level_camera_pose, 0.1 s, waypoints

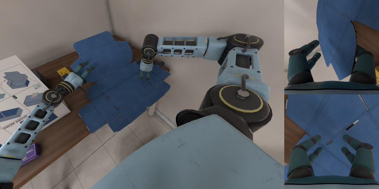R 15 464 475, -9 96 26, -8 25 -96, 51, tips 19 -33 131, 19 34 131, -19 35 131, -19 -33 131. L -290 401 434, 32 16 93, -55 83 5, 60, tips 19 39 131, 19 -38 131, -19 -37 131, -19 38 131. Base. Head -39 55. Camera 1292, 0 82 57, 100 0 0
R504616369491596526492525404051t500500500i500500500m500500500r500500500 L427600358532516593445583505060t500500500i500500500m500500500r500500500 B500500500 E500500

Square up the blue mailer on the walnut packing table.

R519617379499599511449509414050i500499500m500499500 L427600358532516593445583505061t500501499i500500499r500498500 B499500500
